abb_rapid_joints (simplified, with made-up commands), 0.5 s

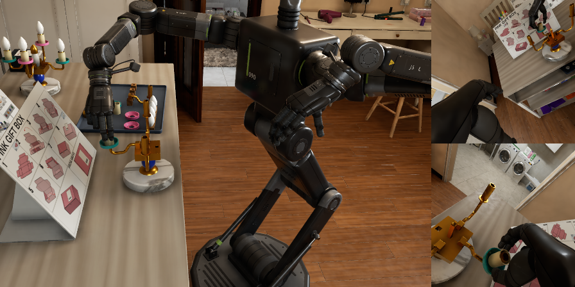R joints 98 41 -104 87 115 -47 -29, 525 -123 1027, -1 3 -100, 42 91 2, 37, tips 15 21 124, 23 72 125, 7 73 125, -10 40 63, -21 39 57. L joints 68 121 -38 140 117 -64 9, 236 341 1184, 0 0 -100, -94 34 -1, 96, tips 15 12 123, 21 -106 124, 4 -106 125, -13 -107 122, -28 -104 102. Torso joints 355. Base. Camera 858 912 1652, -49 -70 -52, -84 54 5
T_ROB_R: MoveAbsJ [97.7,41.4,-103.9,86.9,114.9,-47.0,-29.0], v10, fine, tool0;
T_ROB_R: g_MoveTo 36.7;
T_ROB_R: Set_thumb [14.9,20.9,124.1];
T_ROB_R: Set_index [23.3,72.4,124.8];
T_ROB_R: Set_middle [6.8,72.8,125.2];
T_ROB_R: Set_ring [-9.6,39.9,63.0];
T_ROB_R: Set_little [-21.5,39.5,57.1];
T_ROB_L: MoveAbsJ [67.7,121.0,-37.8,139.8,117.4,-63.9,8.5], v10, fine, tool0;
T_ROB_L: g_MoveTo 96.0;
T_ROB_L: Set_thumb [15.0,12.0,123.1];
T_ROB_L: Set_index [21.1,-105.6,124.2];
T_ROB_L: Set_middle [4.0,-106.2,125.3];
T_ROB_L: Set_ring [-12.6,-106.9,121.5];
T_ROB_L: Set_little [-28.1,-104.4,102.2];
Set_torso [354.9];
Set_base [0.0,0.0,0.0];

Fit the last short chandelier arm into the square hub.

T_ROB_R: MoveAbsJ [99.7,42.7,-102.9,88.2,114.9,-48.9,-28.1], v50, fine, tool0;
T_ROB_R: g_MoveTo 37.4;
T_ROB_R: Set_thumb [15.0,20.7,124.2];
T_ROB_R: Set_index [23.3,72.6,124.8];
T_ROB_R: Set_middle [6.0,73.4,125.2];
T_ROB_R: Set_ring [-9.6,40.0,66.2];
T_ROB_R: Set_little [-21.4,39.4,58.4];
